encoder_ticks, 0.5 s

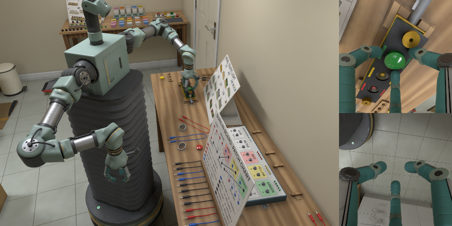R joints 16 75 -30 131 106 -111 157, 302 -384 107, -2 -2 -100, 29 -96 1, 35, tips 0 -25 147, 22 13 147, -22 13 147. L joints 73 85 -102 111 -124 76 -82, 326 485 70, -1 0 -100, 0 -100 0, 50, tips 0 33 146, 29 -17 146, -28 -17 146. Torso joints 433. Base. Camera 838 -1031 1016, -33 74 -58, 93 37 -4
2226,2896,1704,3542,3249,785,3832,35,0,-25,147,22,13,147,-22,13,147,2883,3020,886,3313,641,2908,1111,50,0,33,146,29,-17,146,-28,-17,146,433,0,0,2048

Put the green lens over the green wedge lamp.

2226,2896,1704,3542,3249,785,3832,35,0,-25,147,22,13,147,-22,13,147,2883,3019,885,3312,641,2908,1111,35,0,28,144,22,-12,144,-21,-12,144,433,0,0,2048
